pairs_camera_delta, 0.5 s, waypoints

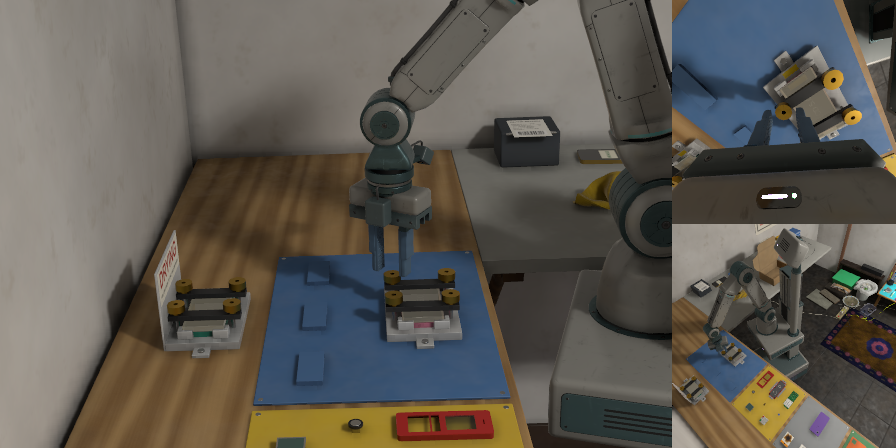R 82 59 1457, 4 92 38, 84 17 -51, 34. Camera 1484, -5 -92 -38

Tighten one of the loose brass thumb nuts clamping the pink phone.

position x=+0 y=-3 z=-14 rotation rx=-2.4 ry=-50.2 rz=-20.6
